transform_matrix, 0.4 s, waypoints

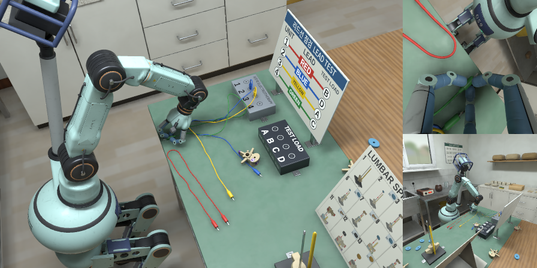R 313 58 7, -51 6 -86, -33 91 25, 11, tips 0 -15 132, 11 6 131, -11 7 132. Base. Camera 178 -1123 1322, 15 65 -74, 94 -32 -10
matrix: -0.795 -0.330 -0.509 0.313 -0.412 0.909 0.055 0.058 0.445 0.254 -0.859 0.007; gripper: 0.011; thumb: 0.000 -0.015 0.132; index: 0.011 0.006 0.131; middle: -0.011 0.007 0.132
base: 0.000 0.000 0.000

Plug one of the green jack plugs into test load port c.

matrix: -0.794 -0.329 -0.510 0.313 -0.413 0.909 0.057 0.058 0.445 0.256 -0.858 0.031; gripper: 0.000; thumb: 0.000 -0.010 0.130; index: 0.009 0.005 0.129; middle: -0.005 0.002 0.128
